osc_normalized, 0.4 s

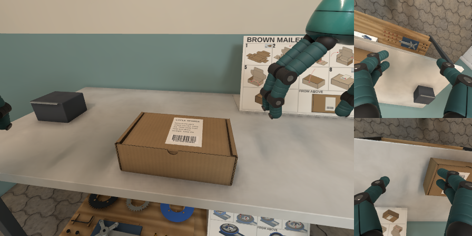R 407 -230 965, 10 3 -99, 10 99 4, 91, tips 0 -55 146, 12 54 147, -12 54 147. L 400 246 964, 14 1 -99, -1 100 1, 92, tips 0 55 145, 12 -54 147, -12 -54 147. Base. Head -6 27. Camera 199 -10 1065, 88 -10 -46, -11 -99 0

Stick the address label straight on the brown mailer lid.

[-0.032, -0.060, 0.019, -0.067, -0.061, 0.127, -0.45, 0.000, 0.000, 0.000, 0.000, 0.000, 0.000, 0.000, 0.000, 0.000, 0.000, 0.000, 0.000, 0.000, 0.000, 0.000, -0.46, 0.000, 0.000, 0.000, 0.000, 0.000, 0.000, 0.000, 0.000, 0.000, 0.000, 0.000, 0.000, 0.000, 0.000]
